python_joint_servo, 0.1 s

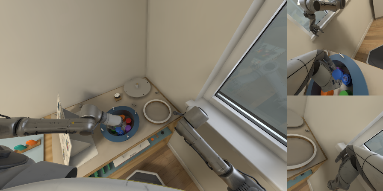R joints 10 26 -39 126 -8 -100 65, 501 -205 1013, 0 0 -100, 93 -37 0, 42, tips 12 11 134, 16 91 135, 7 47 80, -11 44 71. L joints 23 71 -69 133 44 -35 -7, 396 216 963, 8 2 -100, -22 98 0, 20, tips 14 -25 134, 17 -73 135, 7 -48 67, -11 -47 60. Torso joints 933. Base. Camera 131 12 1628, 65 9 -76, 14 -99 0
right.servo_j([0.171, 0.451, -0.687, 2.194, -0.139, -1.752, 1.132])
right.gripper.move(0.042)
right.move_thumb(0.012, 0.011, 0.134)
right.move_index(0.016, 0.091, 0.135)
right.move_middle(0.007, 0.047, 0.080)
right.move_ring(-0.011, 0.044, 0.071)
left.servo_j([0.406, 1.238, -1.205, 2.319, 0.761, -0.604, -0.120])
left.gripper.move(0.020)
left.move_thumb(0.014, -0.025, 0.134)
left.move_index(0.017, -0.073, 0.135)
left.move_middle(0.007, -0.048, 0.067)
left.move_ring(-0.011, -0.047, 0.060)
torso.move(0.933)
base.move(0.000, 0.000, 0.000)

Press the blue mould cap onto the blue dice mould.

right.move_index(0.017, 0.091, 0.135)
right.move_middle(0.007, 0.047, 0.081)
right.move_ring(-0.011, 0.044, 0.070)
left.servo_j([0.404, 1.238, -1.204, 2.320, 0.760, -0.603, -0.119])
left.gripper.move(0.004)
left.move_thumb(0.016, -0.047, 0.128)
left.move_index(0.020, -0.051, 0.129)
left.move_middle(0.007, -0.048, 0.068)
left.move_ring(-0.011, -0.046, 0.060)
